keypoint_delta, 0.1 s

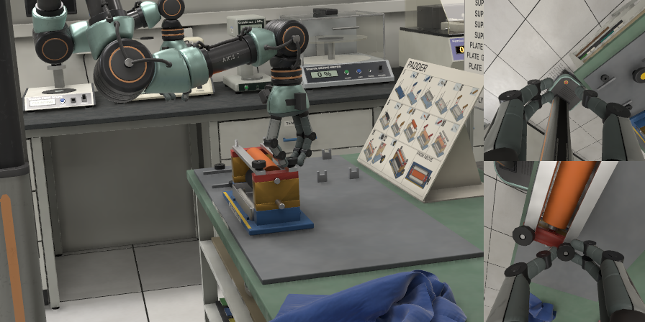R 74 361 1532, 0 100 0, 79 0 62, 16, tips 0 -17 145, 12 17 146, -12 16 146. L -191 314 2147, 0 100 0, 83 0 -55, 32, tips 0 25 146, 12 -24 147, -12 -24 147. Base. Camera 1332, -1 23 97, 100 5 0

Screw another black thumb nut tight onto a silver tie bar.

R499500502507500518493500480t500524488i500480492m500482493 L500500500496500503503500498i500499500m500500500 B500500500
